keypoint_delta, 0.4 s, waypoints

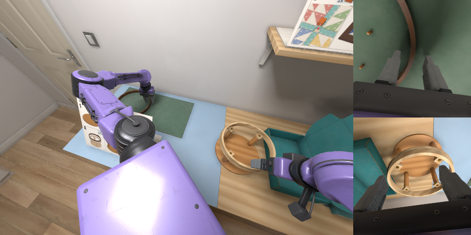R 320 428 99, 10 95 30, -96 0 29, 94. L -202 636 624, 0 100 0, 100 0 -7, 42. Base. Head 58 54. Camera 1534, 0 80 59, 100 0 0

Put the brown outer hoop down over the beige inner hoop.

R500500500 L500513501499499499500499499 B500500500 E500500
